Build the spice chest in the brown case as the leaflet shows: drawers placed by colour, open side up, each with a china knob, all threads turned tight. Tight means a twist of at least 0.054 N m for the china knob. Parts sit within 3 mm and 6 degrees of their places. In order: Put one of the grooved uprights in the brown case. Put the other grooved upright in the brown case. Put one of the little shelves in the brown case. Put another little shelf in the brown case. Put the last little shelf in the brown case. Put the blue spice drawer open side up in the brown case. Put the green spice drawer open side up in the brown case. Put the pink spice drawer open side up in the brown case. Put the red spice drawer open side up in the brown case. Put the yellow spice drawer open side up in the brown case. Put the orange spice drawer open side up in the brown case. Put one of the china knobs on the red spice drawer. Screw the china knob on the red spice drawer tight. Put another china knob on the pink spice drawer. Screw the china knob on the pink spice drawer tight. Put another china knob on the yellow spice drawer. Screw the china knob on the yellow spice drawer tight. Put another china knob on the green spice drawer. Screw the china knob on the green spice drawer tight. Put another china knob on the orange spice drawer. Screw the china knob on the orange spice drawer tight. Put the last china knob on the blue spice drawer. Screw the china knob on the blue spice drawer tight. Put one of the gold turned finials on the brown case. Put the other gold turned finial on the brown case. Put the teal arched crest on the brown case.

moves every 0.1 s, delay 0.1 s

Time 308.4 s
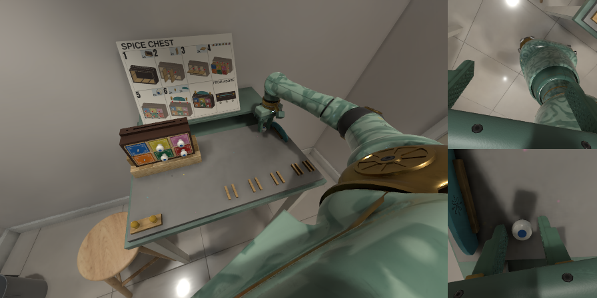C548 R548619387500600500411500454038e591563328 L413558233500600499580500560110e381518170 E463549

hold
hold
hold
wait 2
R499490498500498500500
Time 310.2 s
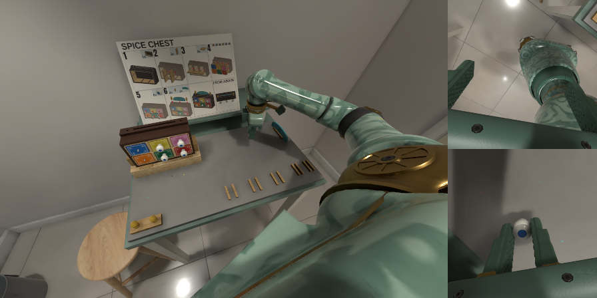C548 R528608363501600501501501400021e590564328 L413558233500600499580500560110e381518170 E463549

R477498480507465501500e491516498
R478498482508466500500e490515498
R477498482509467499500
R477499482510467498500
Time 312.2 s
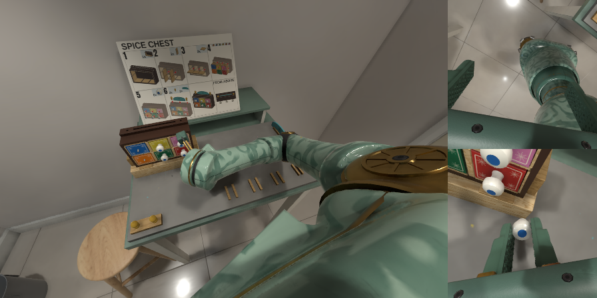C548 R477605330479571568563457564021e549585329 L413558233500600499580500560110e381518170 E463549

R474498488520479480500e472512487
R474498489520481480500e477521479
R474498489520482479500e476515481
R473498489521483477500e474504488
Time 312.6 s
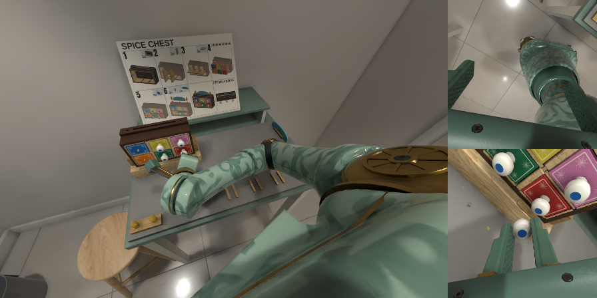C548 R466604326475556579526425561021e537590323 L413558233500600499580500560110e382518170 E463549

R472497490522485477500e473498492
R471497491522486476500e472496491
R471498492522488476500e472495492
R471498494522490476500e472493492
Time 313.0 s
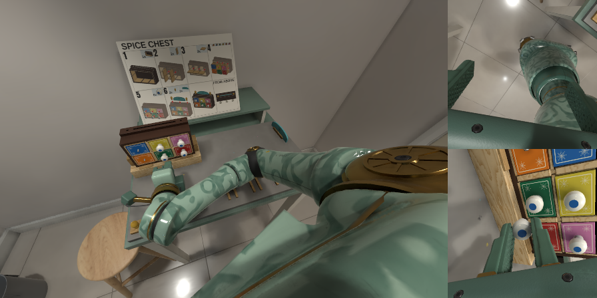C548 R454603322473537589485407534021e525591318 L413558233500600499580500560110e382518170 E463549

R470498495522491475500e473492491
R472498497520493476500e475490492
R475499500518495479500e476487495
R479499504515497486500e480484499
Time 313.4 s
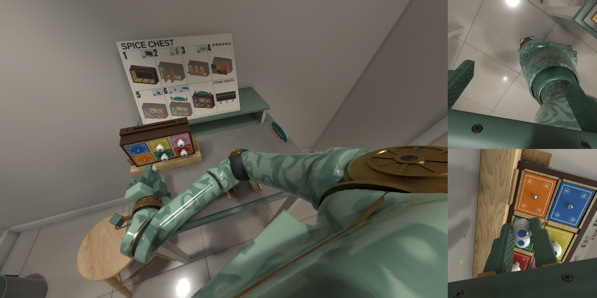C548 R443602320471520594453412504021e513588314 L413558233500600499580500560110e382518170 E463549

R484499507511498493500e485485500
R492498505506499497500
hold
hold
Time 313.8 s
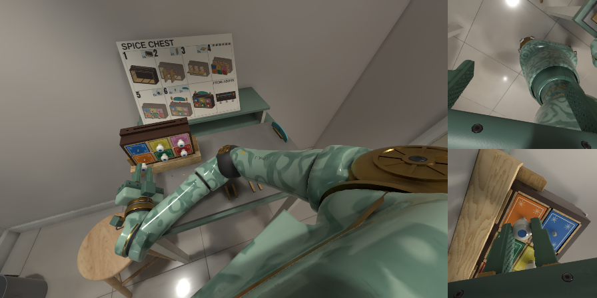C548 R434602322470505595438423484021e506583313 L413558233500600499580500560110e382518170 E463549

hold
hold
R501500500
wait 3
R501499503
R501498507500499500500
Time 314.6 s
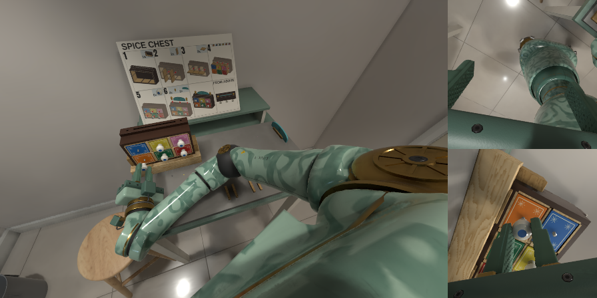C548 R434602322470505595438423484021e507583313 L413558233500600499580500560110e381518170 E463549

R499498508
R498499508
R498500507
R498500506
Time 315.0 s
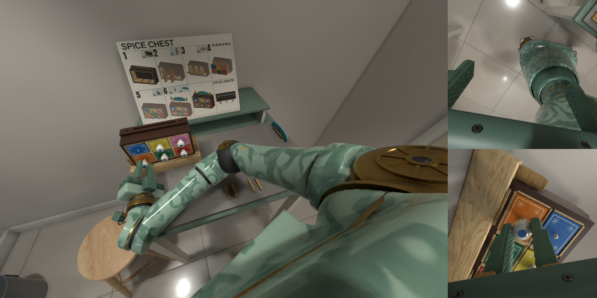C548 R434602325469505595438423484021e507580316 L413558233500600499580500560110e381518170 E463549

hold
hold
hold
R500499501493501522506
